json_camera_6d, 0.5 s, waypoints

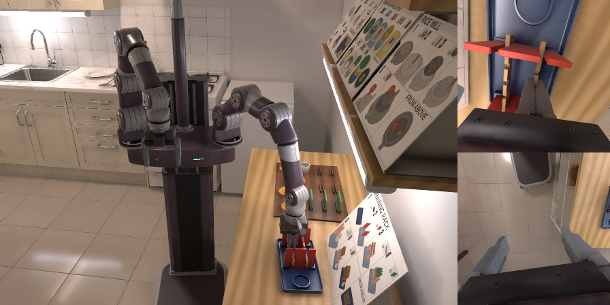R -221 31 1260, 0 89 46, 100 -1 3, 94. L 230 342 1377, 0 89 46, -100 -2 4, 5. Base. Camera 998, 0 -89 -46
{"right": {"position": [-0.221, 0.031, 1.260], "rotation": [-0.036, -0.463, 0.886, 0.999, -0.014, 0.033], "gripper": 0.094}, "left": {"position": [0.230, 0.342, 1.377], "rotation": [-0.045, 0.458, -0.888, -0.999, -0.019, 0.041], "gripper": 0.005}, "base": [0.000, 0.000, 0.000]}

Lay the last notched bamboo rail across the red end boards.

{"right": {"position": [-0.221, 0.032, 1.260], "rotation": [-0.036, -0.462, 0.886, 0.999, -0.015, 0.032], "gripper": 0.094}, "left": {"position": [0.230, 0.346, 1.378], "rotation": [-0.045, 0.457, -0.888, -0.999, -0.018, 0.041], "gripper": 0.000}, "base": [0.000, 0.000, 0.000]}
